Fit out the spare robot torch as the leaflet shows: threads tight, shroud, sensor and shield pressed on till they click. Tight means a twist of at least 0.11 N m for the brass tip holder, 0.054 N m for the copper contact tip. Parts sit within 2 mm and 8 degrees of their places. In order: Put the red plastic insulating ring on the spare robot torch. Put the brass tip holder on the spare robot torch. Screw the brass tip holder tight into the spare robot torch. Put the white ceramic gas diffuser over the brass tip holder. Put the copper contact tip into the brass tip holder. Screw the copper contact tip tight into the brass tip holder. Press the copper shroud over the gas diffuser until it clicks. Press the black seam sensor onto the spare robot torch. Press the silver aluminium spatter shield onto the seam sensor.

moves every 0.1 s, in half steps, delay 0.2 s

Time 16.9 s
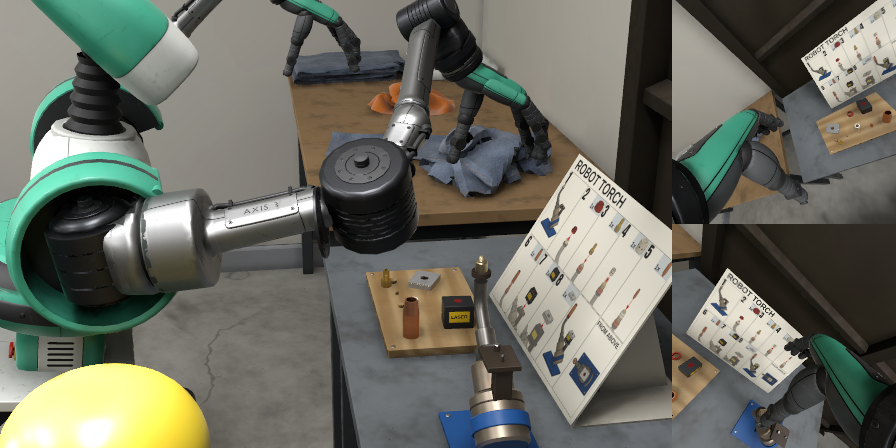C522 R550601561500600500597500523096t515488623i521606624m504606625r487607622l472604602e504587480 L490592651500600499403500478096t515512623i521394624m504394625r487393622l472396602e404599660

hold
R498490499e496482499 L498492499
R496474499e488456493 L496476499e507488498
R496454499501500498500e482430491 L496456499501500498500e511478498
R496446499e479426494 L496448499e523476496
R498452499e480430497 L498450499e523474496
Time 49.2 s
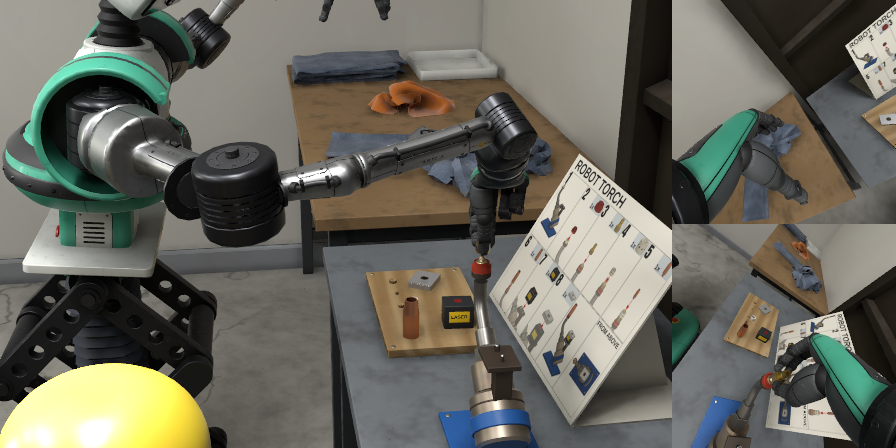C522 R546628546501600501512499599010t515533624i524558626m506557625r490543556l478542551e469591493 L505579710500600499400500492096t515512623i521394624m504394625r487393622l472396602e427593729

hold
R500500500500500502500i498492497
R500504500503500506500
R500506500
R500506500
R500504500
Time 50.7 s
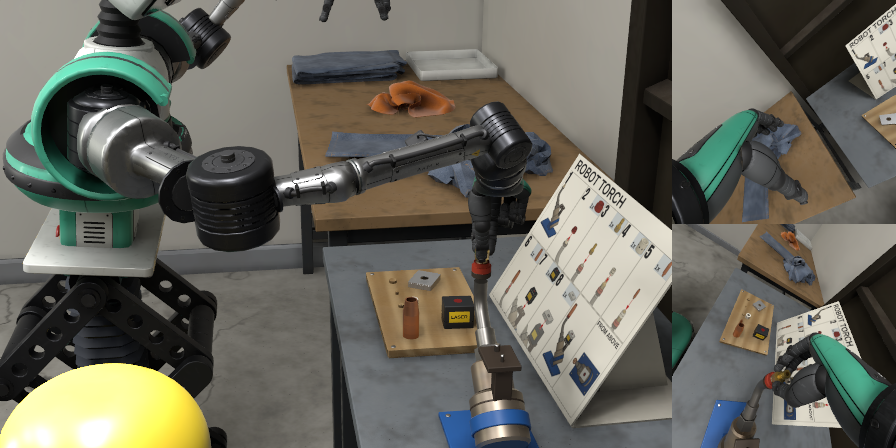C522 R546631546498600502522499598010t516532624i524558625m506556625r490543556l478542551e467592492 L505580710500600499400500492096t515512623i521394624m504394625r487393622l472396602e427593729

R500500502500604498500
R500500502500604500500e489486494
R500500502500606500500
R502500502500610500500
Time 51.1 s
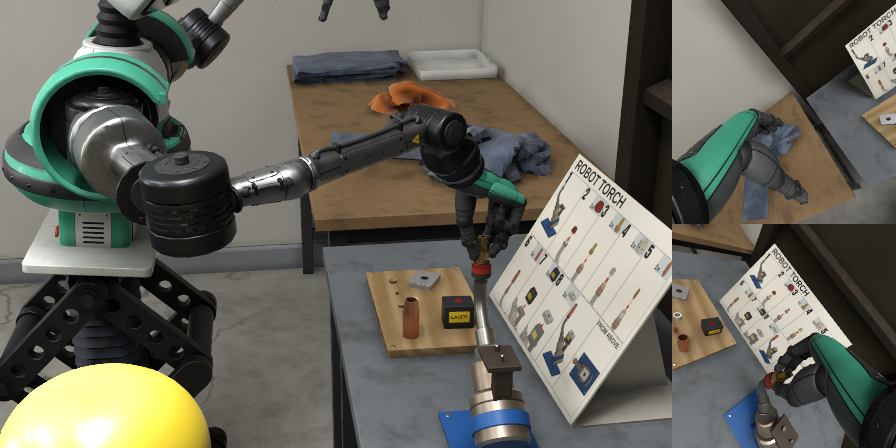C522 R545631546500600502588499548010t514532624i524558626m506557625r490543556l478542551e456590484 L505579710500600499400500492096t515512623i521394624m504394625r487393622l472396602e427593729

R502500502498616498500
R502500502498622498500e575494553
R502500502498626500500t504513496m500494498
R502500502498626500500
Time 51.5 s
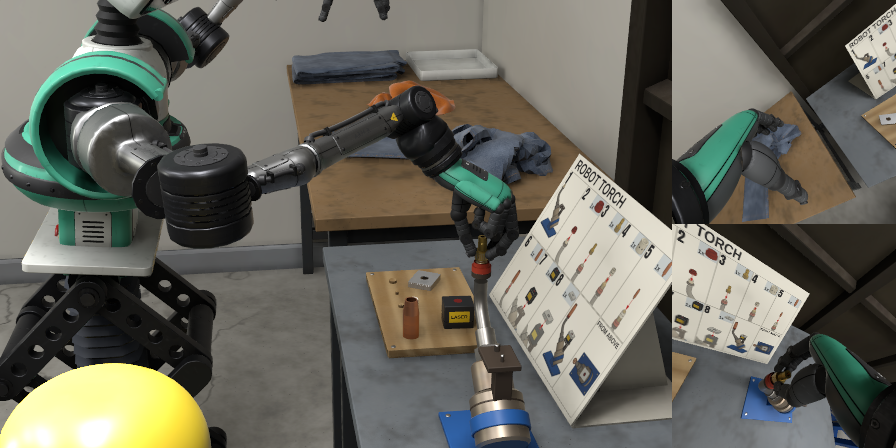C522 R545631546502600502596499473010t513532624i524557626m506558625r490543556l478542551e461589487 L505579710500600499400500492096t515512623i521394624m504394625r487393622l472396602e427592729

R502500502498626502500e582486588
R503502504496624503500e575456598
R503502504496624503500e561434598
R503500504496624503500e550424604
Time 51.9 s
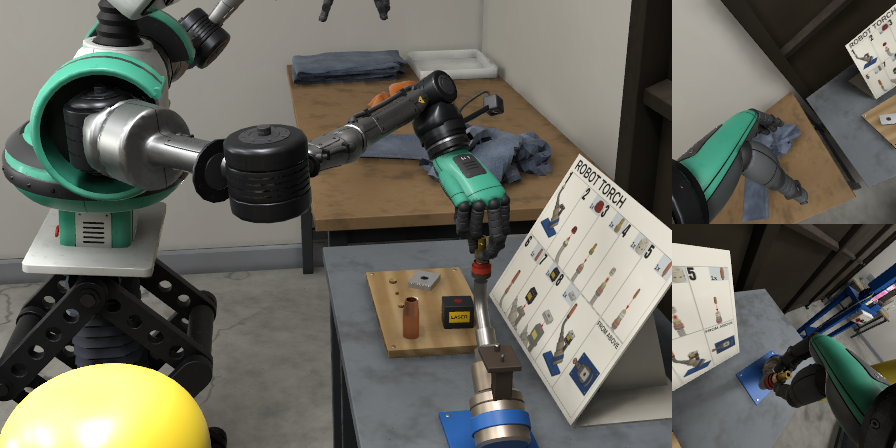C522 R545631545503600501541499409010t513532624i523557625m506558626r490543556l478542551e476588501 L505579710500600499400500492096t515512623i521394624m504394625r487393622l472396602e427593729

R502498502498616502500e537434597
R504498501498574500500
R504498501500530500500t505513497m500493497
Re501494508
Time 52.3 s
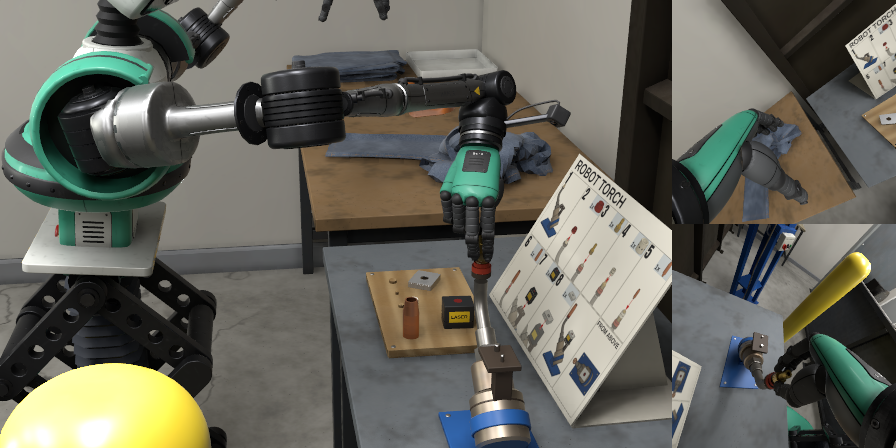C522 R545631545502600497463498407010t513533624i524557626m506558626r490543556l478542551e486574520 L505579710500600499400500492096t515512623i521394624m504394625r487393622l472396602e427593729

hold
hold
hold
R502500502502498502500t503506499i499497499m500496499
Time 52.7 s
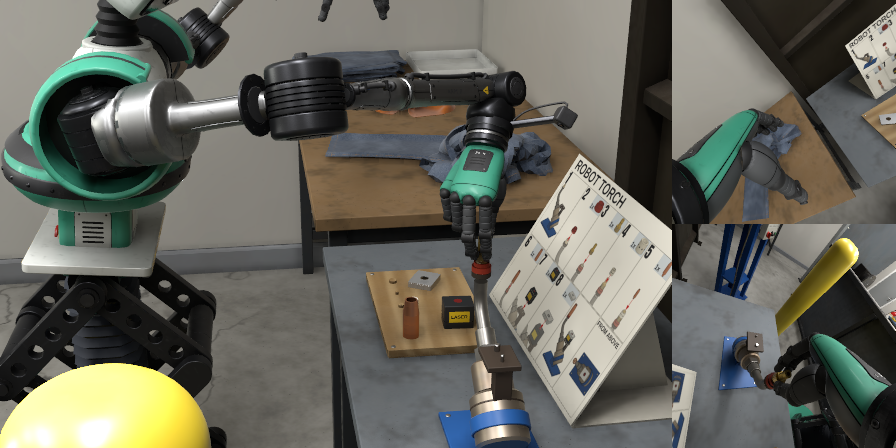C522 R545631545502600497458498409010t513533624i524558626m506559626r490543556l478542551e487572523 L505579710500600499400500492096t515512623i521394624m504394625r487393622l472396602e427593729

R502500500502496502500t500499500i500499500m500499500e498490500
R502500502500494502500t500499500i500501500m500501500e498484502
R502500502500486502500t500498500i500501500m500502500e496482503
R502500502500448502500t500498500i500502500m500503500
R502500500502408502500t500497500i500503500m500503500
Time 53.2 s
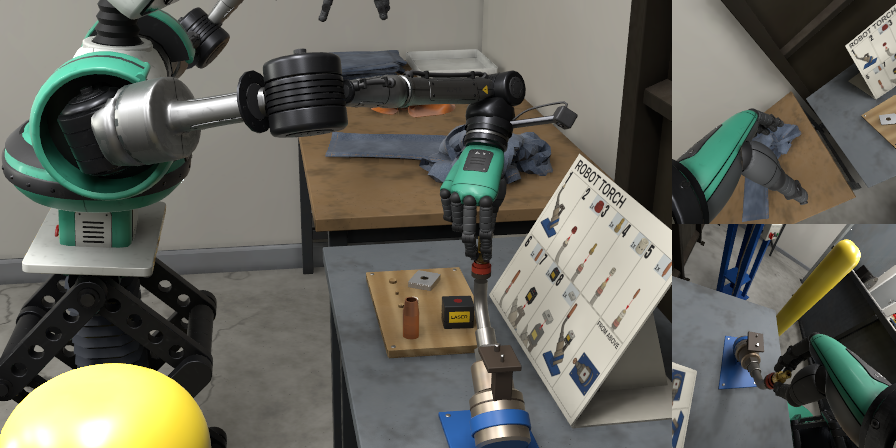C522 R545631545502600497460498408013t513531625i524559626m506559626r490543556l478542551e487571523 L505579710500600499400500492096t515512623i521394624m504394625r487393622l472396602e427593729

R500500498502384502500t501494500i500508500m500507499r500498503l500500502e453476421
R498498498502380502500t502496499i500507499m500507498r500498506l501498505
R498498500500380500500t502498500m500504499r500500505l501497504
R498500500502380500500r500500503l501498504
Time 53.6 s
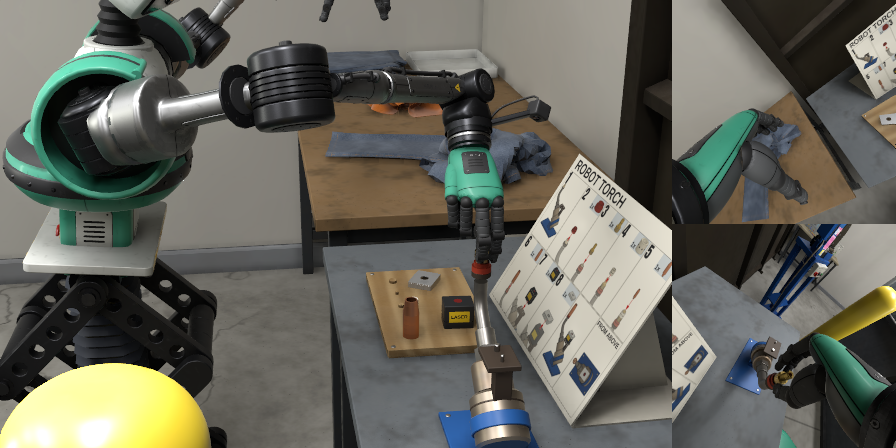C522 R546631546502600498501498400019t513529625i524562626m506563626r490543556l478542551e482567514 L505580711500600499400500492096t515512623i521394624m504394625r487393622l472396602e427593729

R498500500502378502500m500498500r500500502l500500503
R498500498500380502500r500500502e422528419
R500500498500384500500m500499500r500500502l500500502
R498500498502388500500r500500502
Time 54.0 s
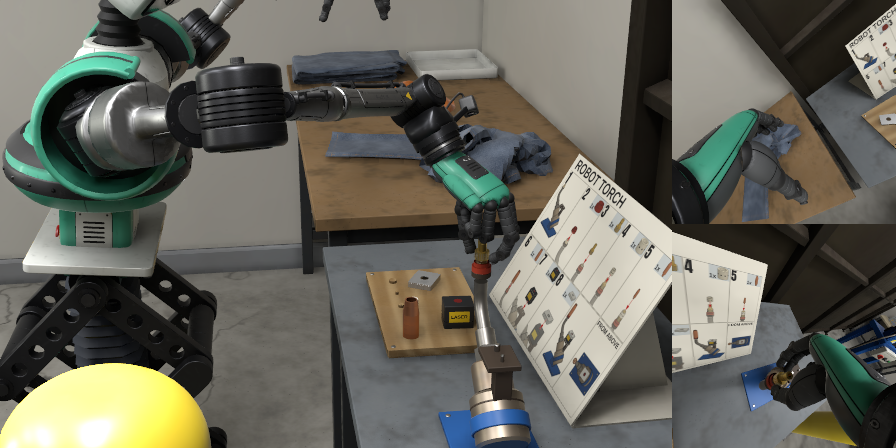C522 R546631546501600501582499443027t515526625i524568625m506568625r490541562l479539557e468569496 L505580710500600499400500492096t515512623i521394624m504394625r487393622l472396602e427593729

R500502498502396502500
R502500498502404500500r500499501l500500501
R502500498502410502500r500499501e491510494
R502500498502412502500r500499501
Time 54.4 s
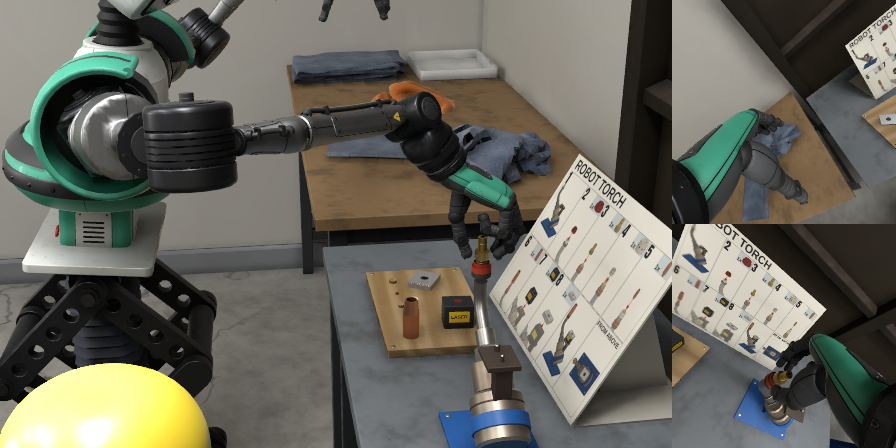C522 R545631546500600500598500518027t515526625i524568625m506567625r490541565l478539559e457575486 L505579710500600499400500492096t515512623i521394624m504394625r487393622l472396602e427593729

R504498499502412502500e522524510 Le500502500
R502500500502404502500e538542519
R500502500502392502500
R500502500502384502500
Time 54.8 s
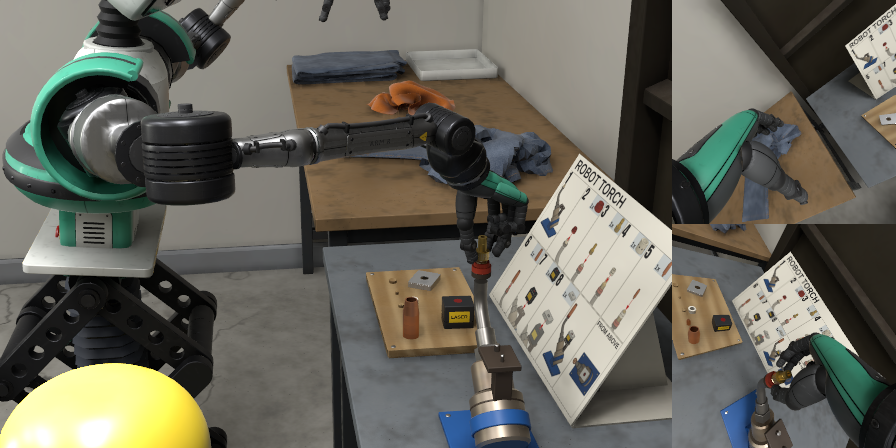C522 R546631546500600500570500572027t515526625i524568625m506567625r490540566l478539560e458578486 L505579710500600499400500492096t515512623i521394624m504394625r487393622l472396602e427593729

R502498502502380502500
R500498502502378502500e591504593
R498498502500378502500
R498498502500388500500e578490609
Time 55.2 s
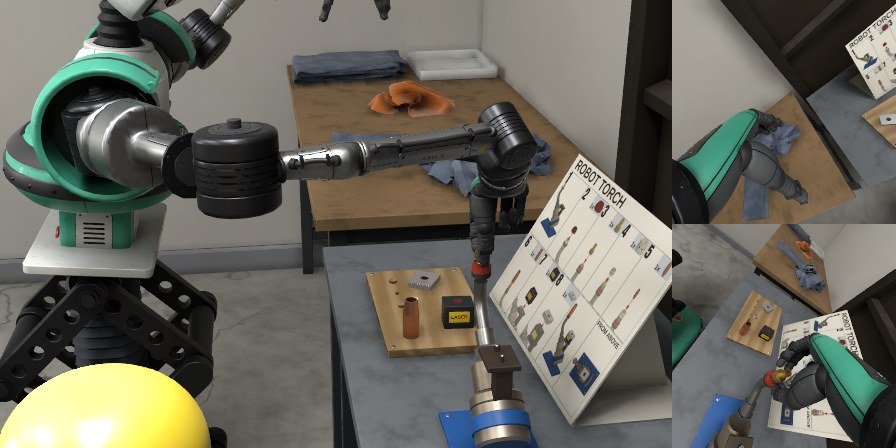C522 R546631545500600500500500600027t515526625i524568625m506567625r490540566l478539560e471584495 L505579710500600499400500492096t515512623i521394624m504394625r487393622l472396602e427593729

R498500502498412502500
R500496500498432500500
R498498500498442500500
R498498500498448500500e523488555
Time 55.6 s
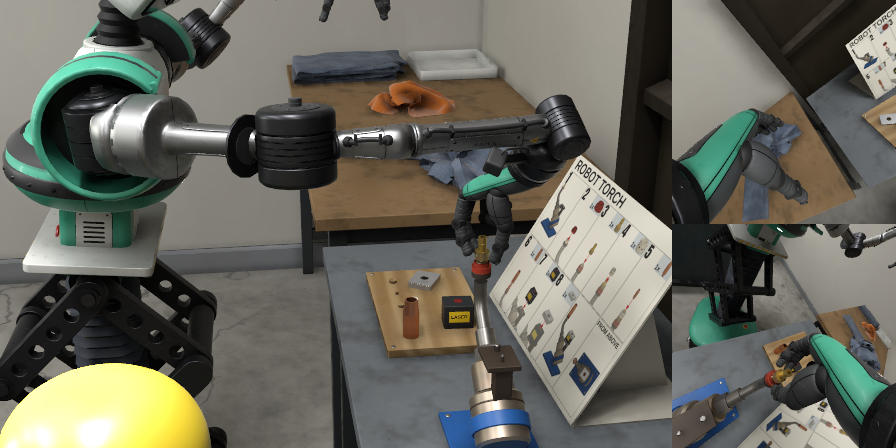C522 R546631546501600501431500573027t515526625i524568625m506567625r490540566l478539560e485583515 L505580710500600499400500492096t515512623i521394624m504394625r487393622l472396602e427593729

R500498500498468500500
hold
hold
hold
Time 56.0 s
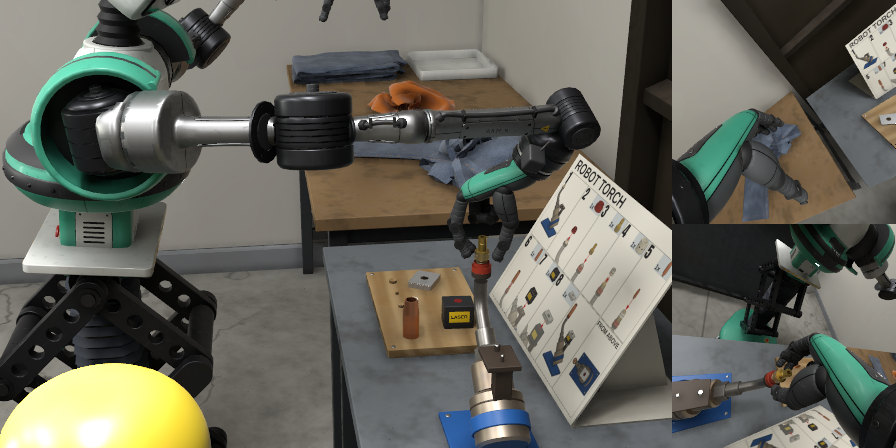C522 R546631546500600501411500545027t515526625i524568625m506567625r490540566l478539560e489582525 L505579710500600499400500492096t515512623i521394624m504394625r487393622l472396602e427593729

Rt500502500m500499500
Rt500506500i500496500m500495500
hold
Rt500505500i500496500m500495500
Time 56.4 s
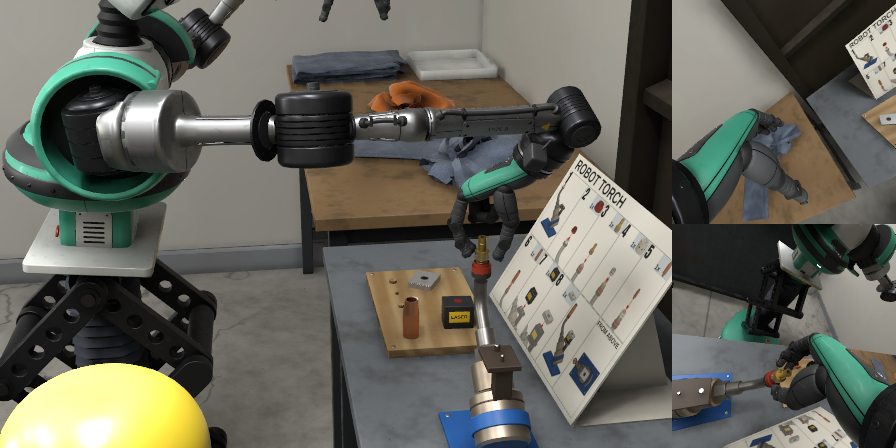C522 R546631546500600500411500545026t515526625i524568625m506567625r490540566l478539560e489582525 L505579710500600499400500492096t515512623i521394624m504394625r487393622l472396602e427593729

Rt500505500i500496500m500495500
Rt500505500i500496500m500495500
Rt500500499i500496500m500498500
Rt500504499i499500500
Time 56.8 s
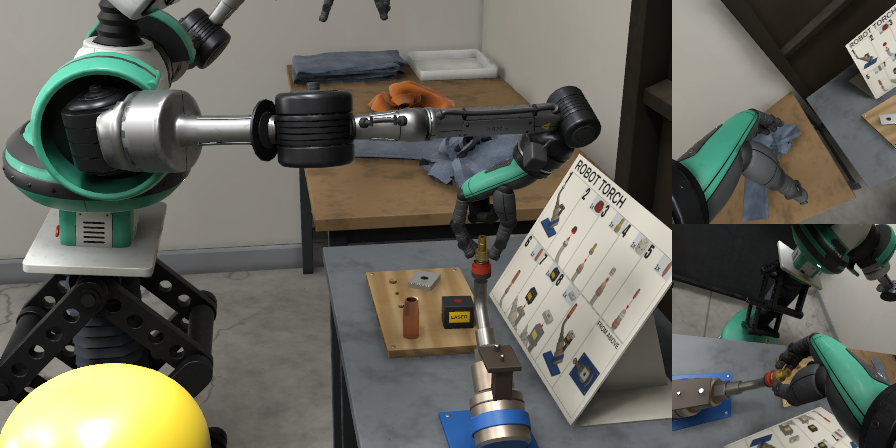C522 R546631546500600500411500545015t515532625i524563625m506561625r490540566l478539560e489582525 L505579710500600499400500492096t515512623i521394624m504394625r487393622l472396602e427593729

Rt501508497i499498499m500497498r500500499l501500499
Rt501513496i499497498m500495497r500500497l501500497
R500500500500502500500t501513496i499495498
R498500498498534500500r500500497e488496468
R496500499498580500500t502511497m500495498r500500497l501500498
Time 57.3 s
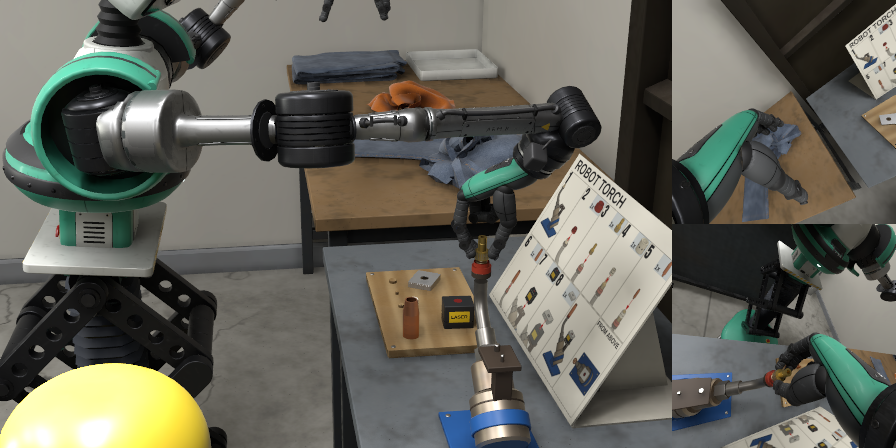C522 R546631546500600500411500545012t515534624i523562625m506560625r490540564l479540558e489582525 L505580710500600499400500492096t515512623i521394624m504394625r487393622l472396602e427593729

R496498499498612500500l501500498e444490388
R498498498500622500500t502512497i500496499r500500497l500500498
R498498498502624498500r500500497l500500498e415486386
R498498500502624498500
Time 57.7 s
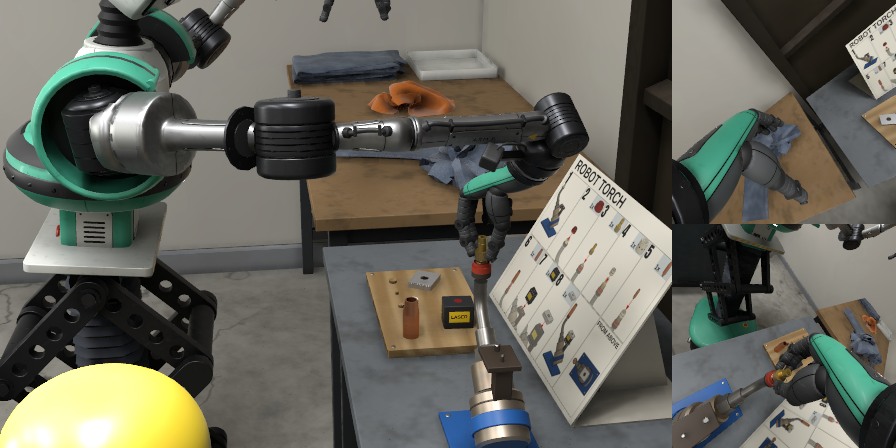C522 R546631545500600498448501585012t514534624i523561625m506559625r490540561l479540555e484581512 L505580710500600499400500492096t515512623i521394624m504394625r487393622l472396602e427593729

R496498501502620498500r500501498l500501498
R498500500502616498500e419488436 Le500502500
R498500502500608498500
R498498502500600498500t503512496r499501499l500501499
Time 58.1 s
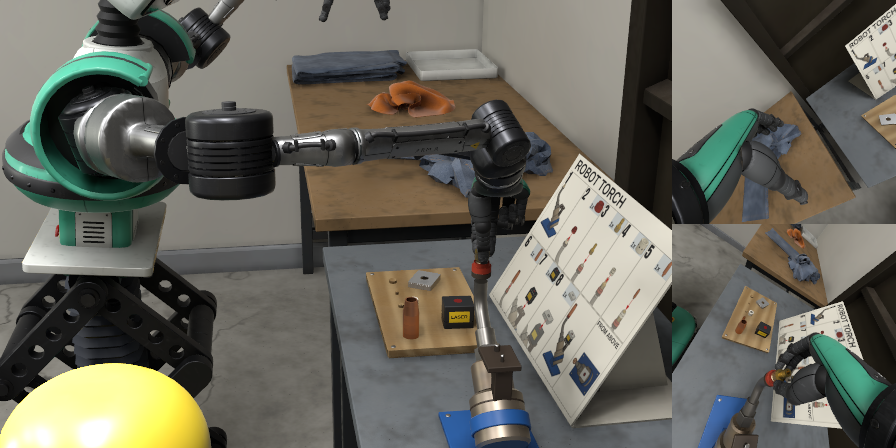C522 R546631545499600499529502596011t514534624i524561625m506560625r491540558l479540553e467579492 L505579710500600499400500492096t515512623i521394624m504394625r487393622l472396602e427593729

R499498504500594498500
R499498504500592498500
R499500504500592498500r500502499l500501499e497506496
R501498504499594496500e513514504
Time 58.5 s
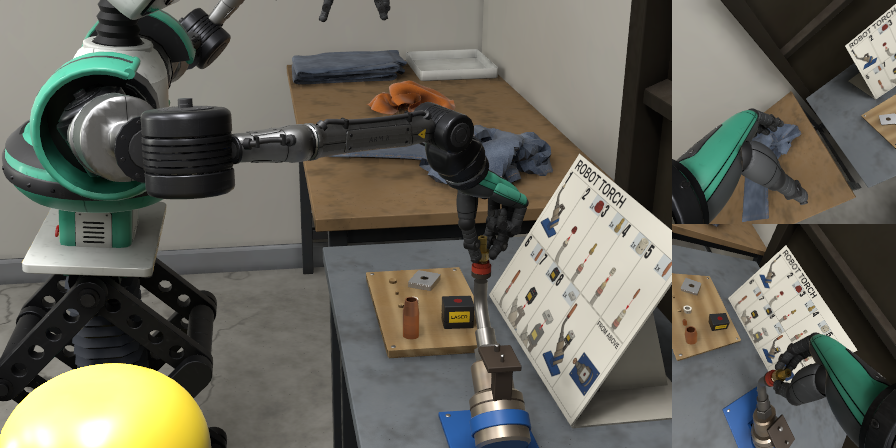C522 R545631545499600499583502556011t514534624i524561625m506560625r490541557l478541552e457576486 L505579710500600499400500492096t515512623i521394624m504394625r487393622l472396602e427593729

R501498504498602498500
R503498504498612498500
R503498504498618498500
R502498502498622498500e577472571
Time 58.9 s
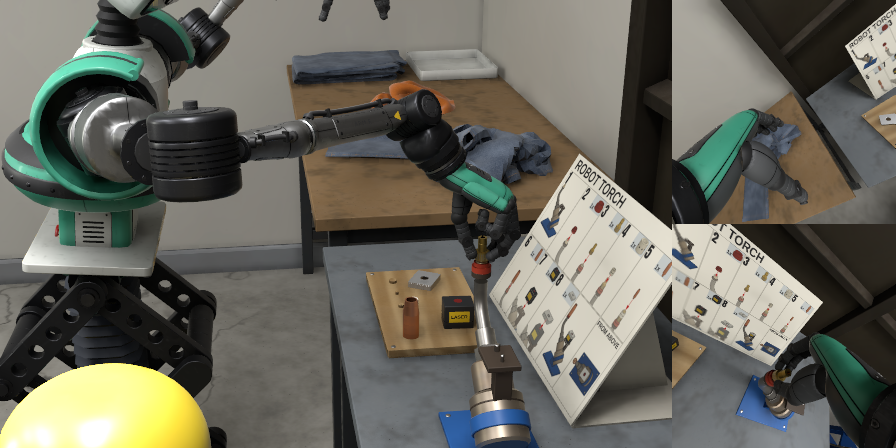C522 R545631545498600500600502492011t514534624i524561625m506560625r490543556l478542551e458577486 L505579710500600499400500492096t515512623i521394624m504394625r487393622l472396602e427593729

R504498501496624499500t504512497e579472583
R504498501496624499500e577476593
R504498499496624499500
R502500500496624501500e559490597
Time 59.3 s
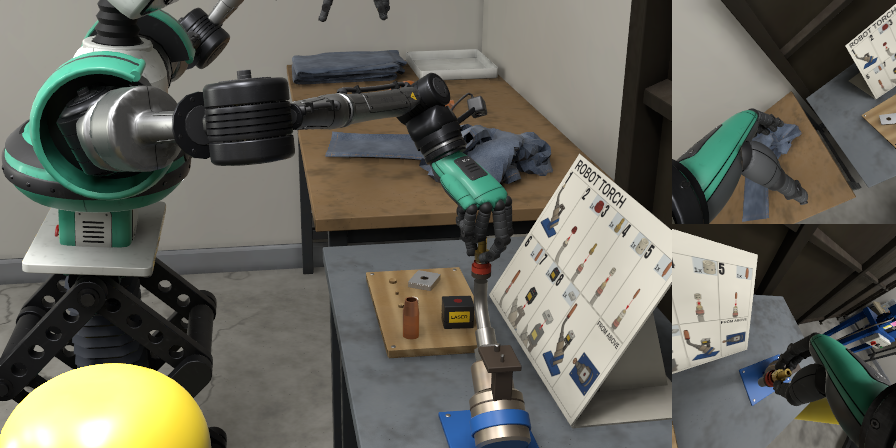C522 R545631545500600501560501420012t514534624i524561625m506559625r490543556l478542551e472572499 L505579710500600499400500492096t515512623i521394624m504394625r487393622l472396602e427593729

R502500498496624501500e549486597
R502498498496616501500e537488587
R502498498498576500500
R501498496500532500500
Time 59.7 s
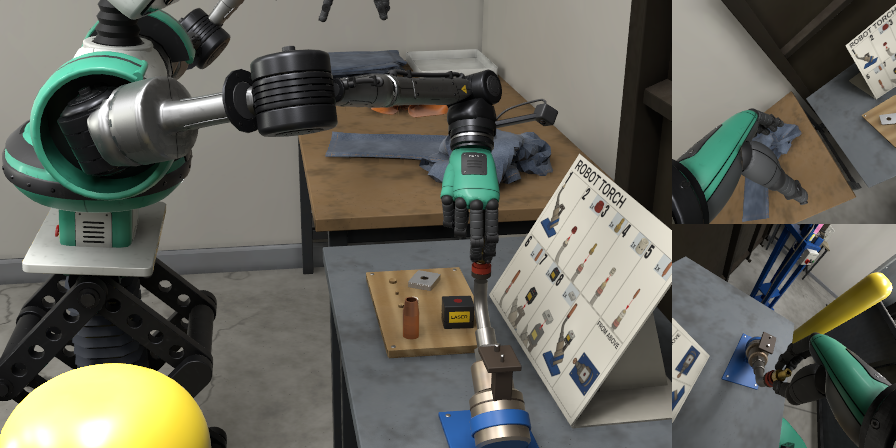C522 R545631546500600500480500402011t515534625i524561625m506559625r490543556l478542551e484569517 L505580711500600499400500492096t515512623i521394624m504394625r487393622l472396602e427593729

hold
hold
hold
R501498496498498500500t502507498i499498499m500498499
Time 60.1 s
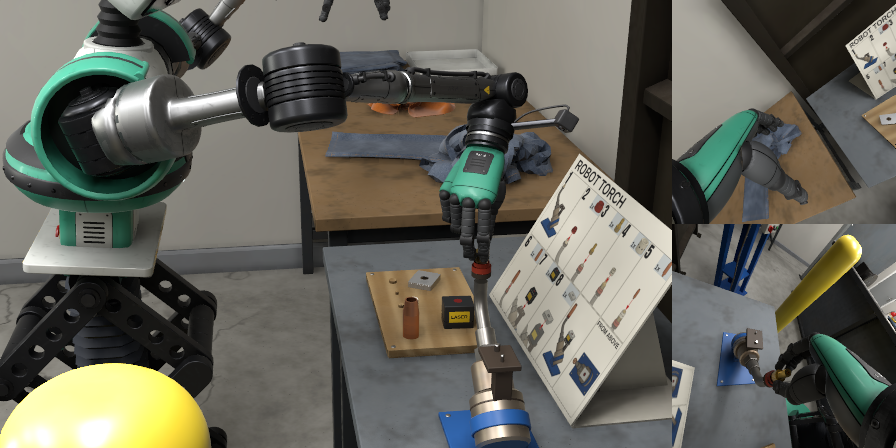C522 R545631546500600500458500409012t515533625i524561625m506559625r490543556l478542551e487569524 L505579710500600499400500492096t515512623i521394624m504394625r487393622l472396602e427593729

R501498496498496500500t499500500i500499500m500500501
R501498496500494500500t500499500i500501500m500501500
R501498496500488500500t500499500i500502500m500502500
R502498498500450500500t501499499i500503500m500503499e483480475
R500500498500408500500t501498500i500504500m500503500
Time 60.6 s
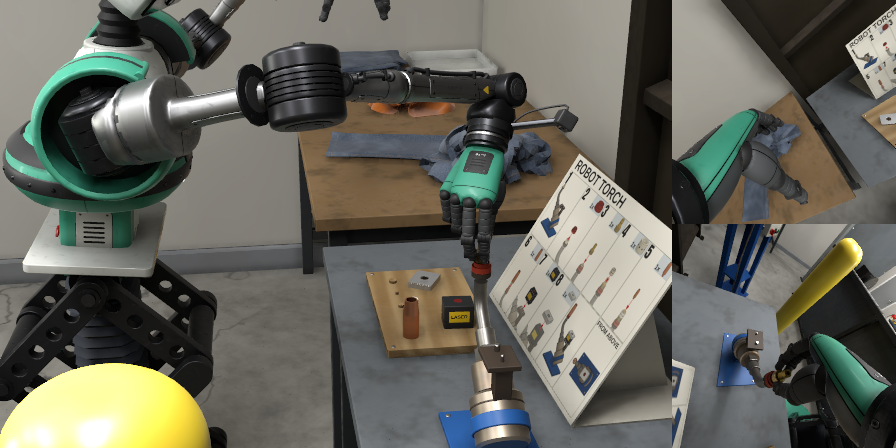C522 R545631546500600500460500408014t514531625i524561625m506560625r490543556l478542551e486569523 L505580710500600499400500492096t515512623i521394624m504394625r487393622l472396602e427593729

R500498500500384500500t501494499i500505500m500506500r500500503l501498502e454470429
R498498500502380502500r500499504l500499503
R498498500502380502500t500497499i500501500r500497505l501498505e439490416
R500500500502380500500r500498505l500499503
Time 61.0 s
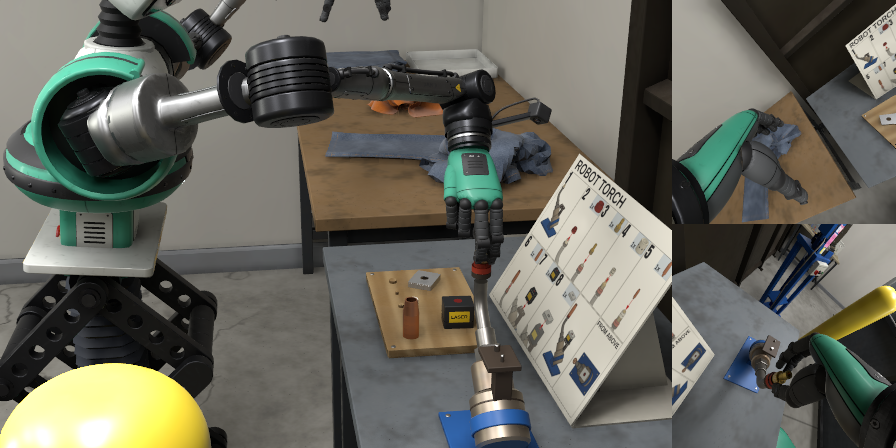C522 R545631545500600500501500400020t515529625i524565625m506563625r490543556l478542551e481565515 L505580710500600499400500492096t515512623i521394624m504394625r487393622l472396602e427593729

R500500502502380500500t500501500r500500504
R500500500502380500500i500500501r500501503l501499503
R500500498502382500500r500500502l501499503
R500498498502384500500r500500502
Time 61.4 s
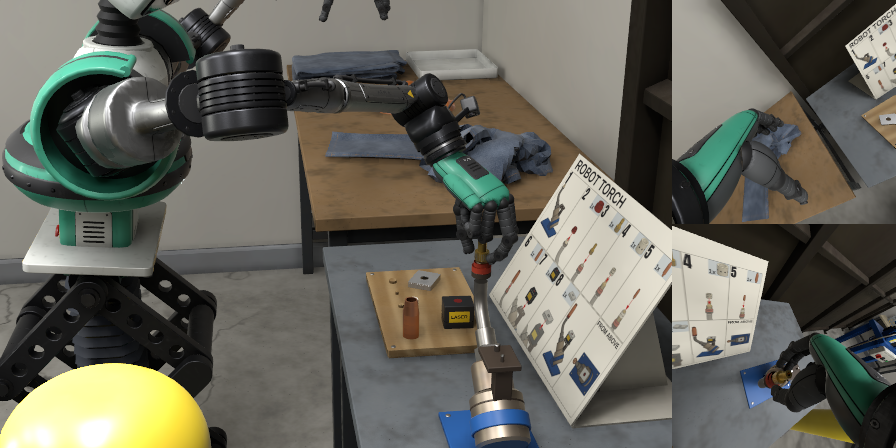C522 R545631546499600500582501442027t515525624i524567625m506567625r490540563l478540556e469566498 L505579710500600499400500492096t515512623i521394624m504394625r487393622l472396602e427593729

R502498498502392500500r500499501l500500502
R502498498504402499500
R502500498504406501500r500500501
R502500498504408501500
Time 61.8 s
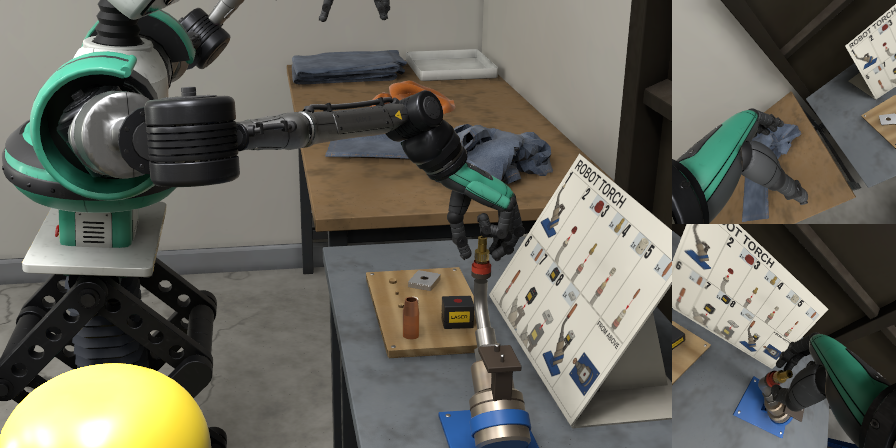C522 R545631546499600498598501519026t515526624i524567626m506567625r490541565l479539559e457574486 L505579710500600499400500492096t515512623i521394624m504394625r487393622l472396602e427593729

R504500499502408502500e527528511 Le500502500
R502500500502402502500
R502500500503392504500
R502498500504384501500
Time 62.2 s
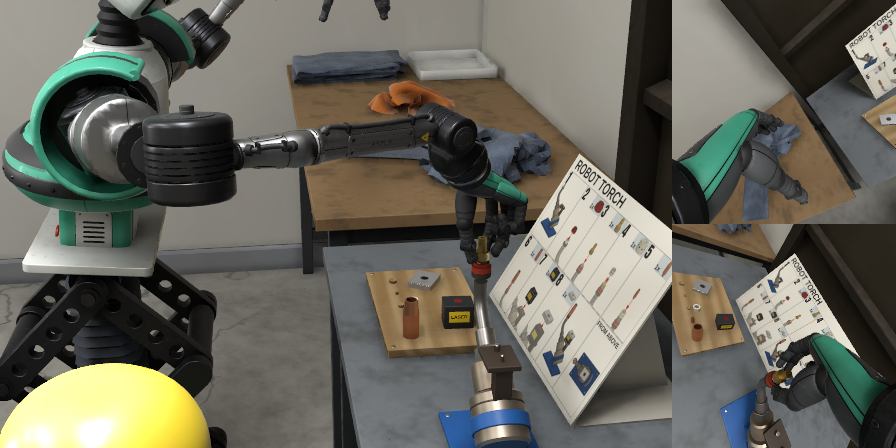C522 R545631545500600498567501574026t515526624i524567626m506567625r490541566l479539560e458579486 L505579710500600499400500492096t515512623i521394624m504394625r487393622l472396602e427593729

R500498502504380501500e587510575
R498500502503378504500
R499498504501378504500
R498498502500390502500e575500608
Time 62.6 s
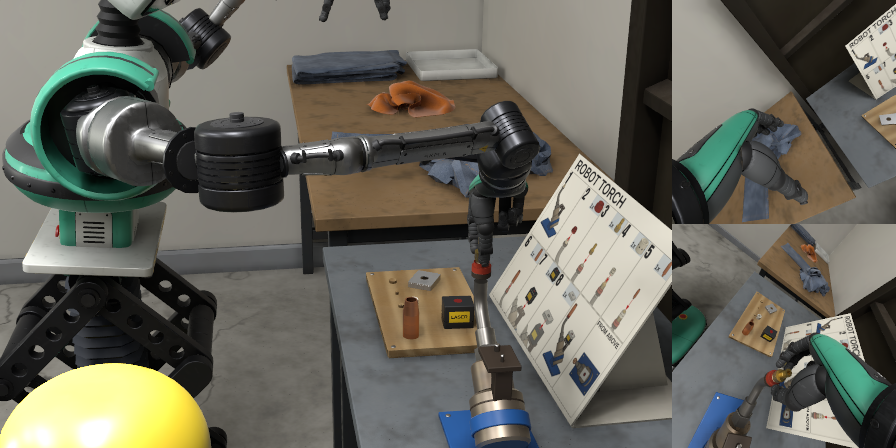C522 R546631545501600499495501600026t515526624i524567626m506567625r490541566l479539560e471582496 L505579710500600499400500492096t515512623i521394624m504394625r487393622l472396602e427593729

R498498502500406502500
R498498500498416502500
R498500500498436502500e530490572
hold
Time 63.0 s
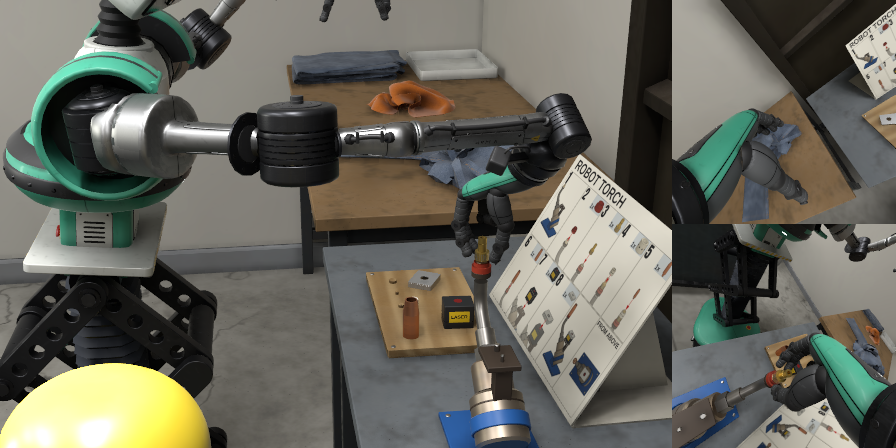C522 R546631546501600501428500569026t515526624i524567626m506567625r490541566l479539560e485583516 L505580710500600499400500492096t515512623i521394624m504394625r487393622l472396602e427593729

R500496498498492500500
hold
hold
hold
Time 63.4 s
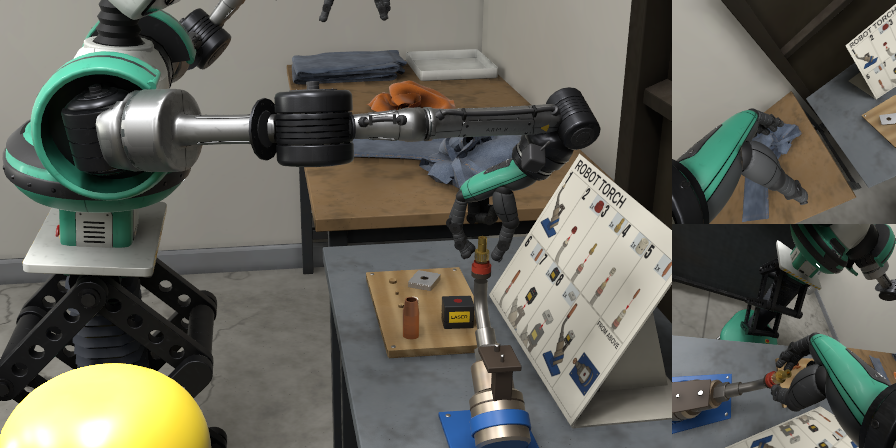C522 R545631546500600500411500546026t515526624i524567626m506567625r490541566l479539560e489581524 L505580711500600499400500492096t515512623i521394624m504394625r487393622l472396602e427593729

hold
Rt500504500i500494499m500496500
hold
Ri500494500m500496501
Rt500503500i500496500m500496500
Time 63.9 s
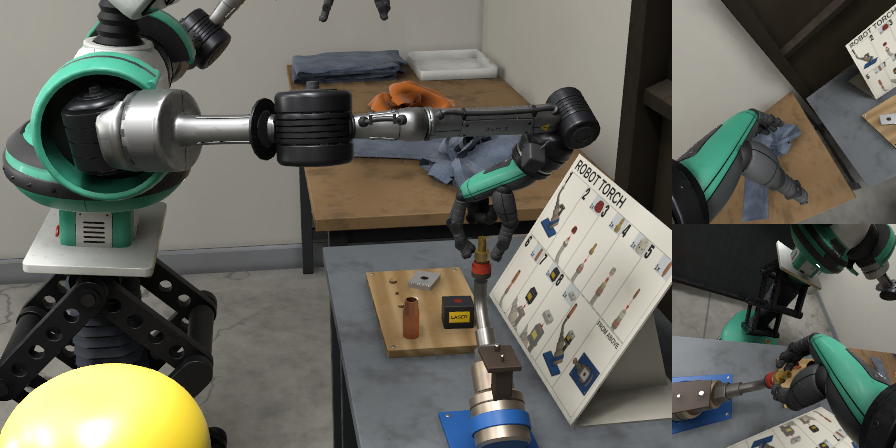C522 R545631546500600500411500546022t515528624i524564625m506565625r490541566l479539560e489581524 L505580710500600499400500492096t515512623i521394624m504394625r487393622l472396602e427593729

Rt500503500i500496500m500495500
Rt500503500i500495500m500494500
Rt500498500i499500500m500495500
R500500500t500503499i499499499m500499499r500500499
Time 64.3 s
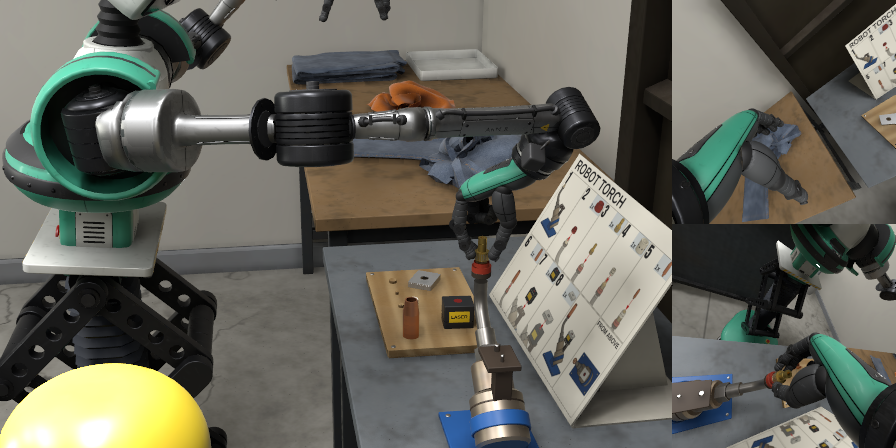C522 R545631546500600500411500546014t515530624i524559626m507560626r490541566l479539560e489581524 L505579710500600499400500492096t515512623i521394624m504394625r487393622l472396602e427593729

Rt501509498i499497499m500498498r500500498l500500498
Rt501511497i500495498m499497497r500500497l501500497
R500500500500524500500r500500497
R500500502498570498500t500510497i499494498m500495498r500500497l501501497
R500500500498606498500r500500497e448490396
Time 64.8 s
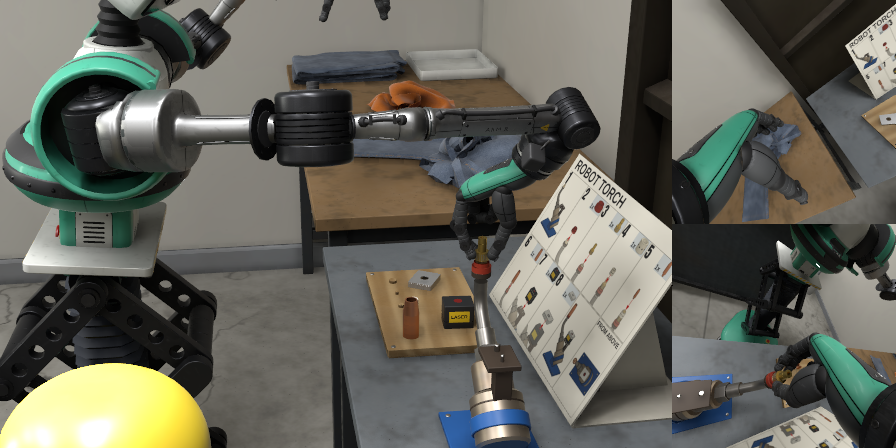C522 R545631546500600500412500547012t515532624i524559625m506559625r490541564l479539558e489581524 L505579710500600499400500492096t515512623i521394624m504394625r487393622l472396602e427593729

R500498500500620498500r500500497l500500498
R500498500502622498500t502510497m499495498r500500497l500500498
R502498500502624498500l500500498e411492397
R502500500502620498500r500501497l500501498
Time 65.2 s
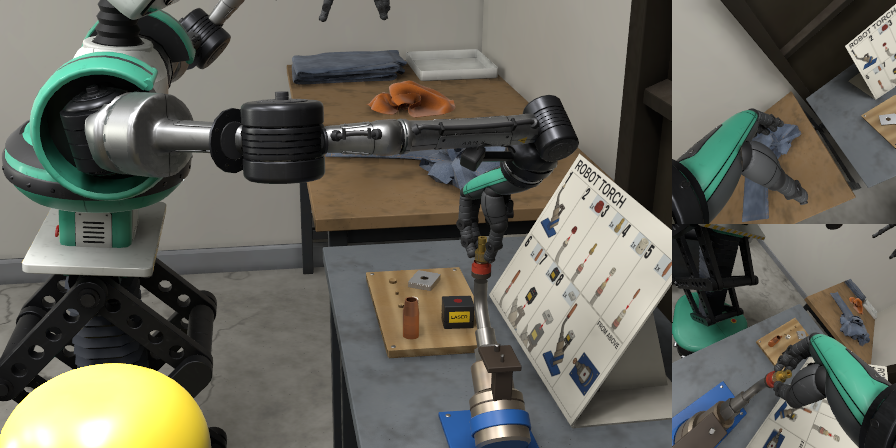C522 R545631546500600498464502593011t513532624i524558625m507559625r490540560l479540555e481580508 L505579710500600499400500492096t515512623i521394624m504394625r487393622l472396602e427593729

R500500500500616498500l500501498
R500498500500610498500e430488452
R500498502502602498500r499501499l500501499
R500498502502594498500
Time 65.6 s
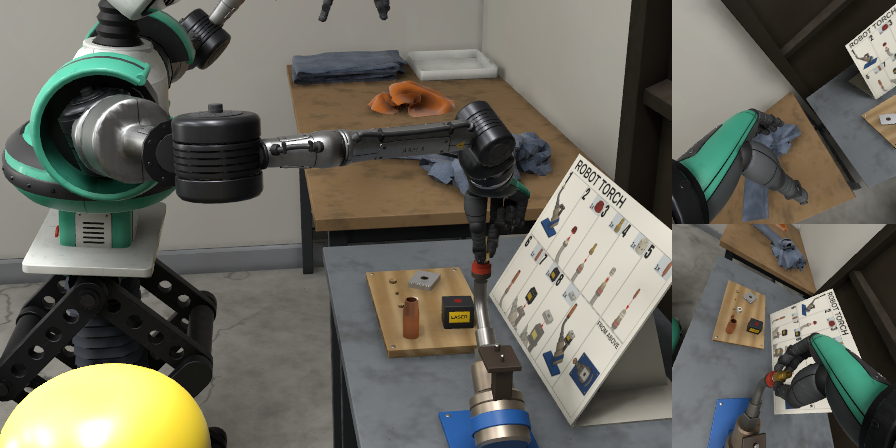C522 R545631546499600498544502590011t514532624i524558625m505558625r490541557l479541552e464579490 L505579710500600499400500492096t515512623i521394624m504394625r487393622l472396602e427593729

R500500502500590498500
R500500500498590500500t504510497r500501499l500501499
R500500500498592500500e513510504
R500500500498604500500
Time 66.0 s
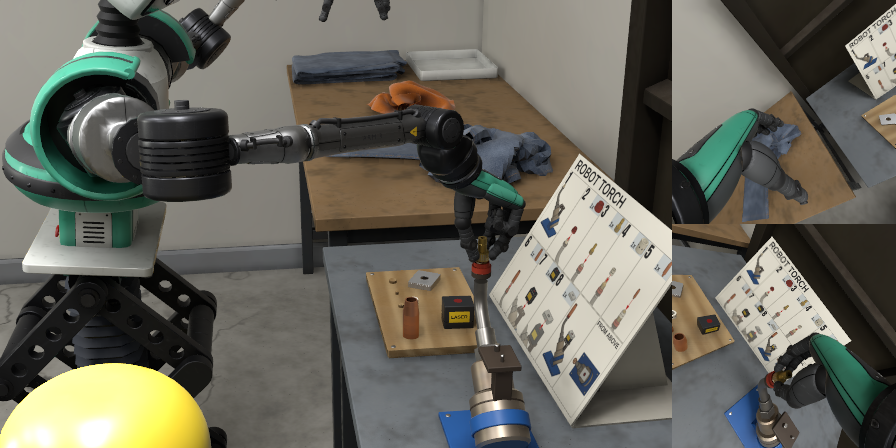C522 R545632546500600500589500545011t513532624i524557625m505558625r490542557l478541552e456576485 L505579710500600499400500492096t515512623i521394624m504394625r487393622l472396602e427593729

R500500500498616498500
R502498500498622498500
R502498500498624500500
R500500500498624500500e581474584
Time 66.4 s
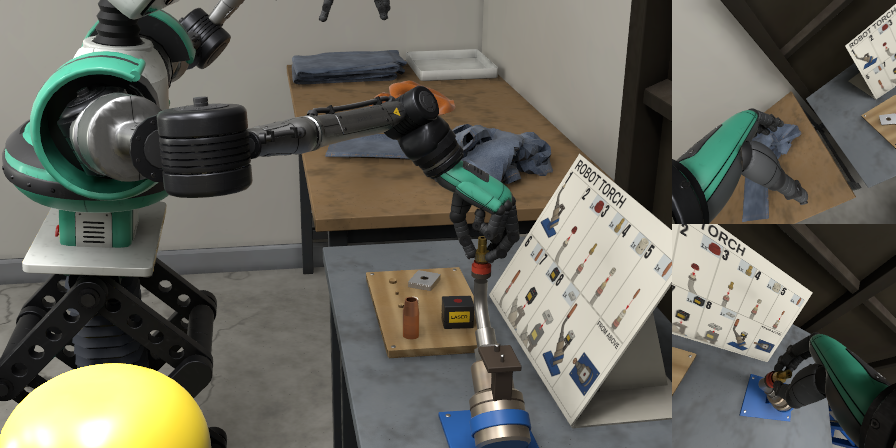C522 R545632546500600500597500474011t514533623i524558625m505559625r490543556l478542551e461576488 L505579710500600499400500492096t515512623i521394624m504394625r487393622l472396602e427593729

R500500500496624501500e579476593
R500498500496624503500
R498500500496624503500e561488598
R498500500496624503500e550480601
